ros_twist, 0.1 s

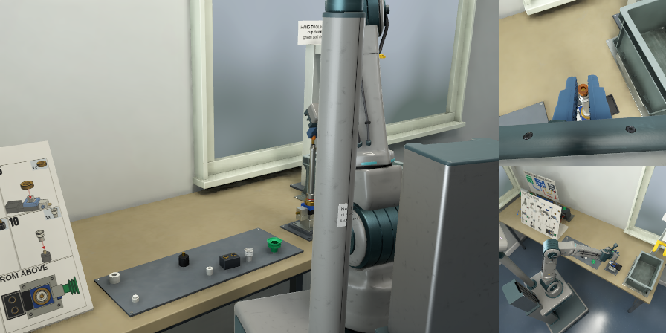R 615 -146 283, 73 6 -68, 7 -100 0, 12. Base. Camera -665 463 610, 91 -30 -29, -31 -95 1

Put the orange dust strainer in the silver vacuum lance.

twist: {linear: {x: -0.003, y: 0.002, z: -0.043}, angular: {x: 0.00, y: 0.00, z: 0.00}}
gripper: {position: 0.008}
cmd_vel: {linear: {x: 0.000, y: 0.000}, angular: {z: 0.00}}
